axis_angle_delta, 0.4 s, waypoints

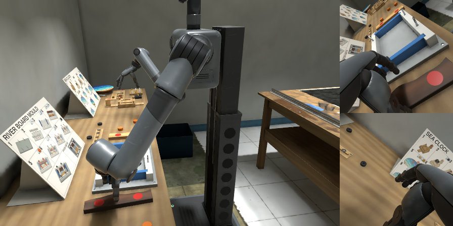R 373 -403 195, 0 0 -100, 100 0 0, 96, tips 17 -13 122, 29 106 123, 6 107 125, -18 107 121. L 418 437 64, 0 0 -100, -9 100 -1, 49, tips 17 -2 124, 28 -90 125, 6 -44 75, -13 -40 67. Base. Camera 327 1125 590, -13 -92 -36, -99 15 -2

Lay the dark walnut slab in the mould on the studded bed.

right position: 0.0 0.0 0.0; thumb: 0.0 0.0 0.0
left position: 0.1 -0.3 -4.6; rotation: 0.12 -0.06 -0.99 0.1; gripper: 4.9; thumb: 0.0 0.0 0.0; index: 0.0 0.0 0.0; middle: 0.0 0.0 0.1; ring: 0.0 0.0 0.1
base: 0.0 0.0 0.0
